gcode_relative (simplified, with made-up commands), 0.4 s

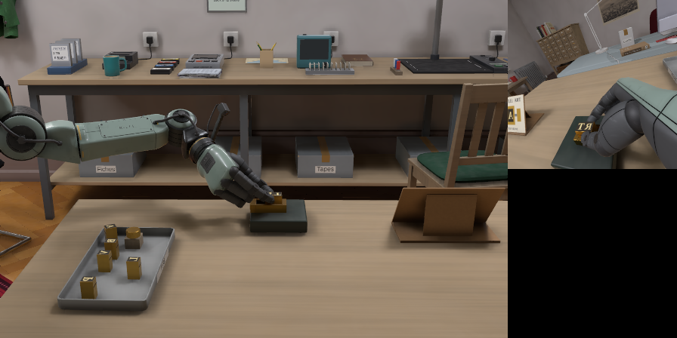R 813 101 65, 82 -2 -57, -2 -100 1, 6, tips 20 38 148, 22 73 150, 8 54 76, -13 52 68. Base. Camera 825 -1101 550, -3 94 -33, 100 3 -1

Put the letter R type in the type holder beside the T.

G91 G1 X-0.4 Y0.4 Z-2.3 A0.0 B0.0 C0.0 S0.0
M100 (thumb) -1.5 -13.8 3.9
M100 (index) -2.1 12.6 4.2
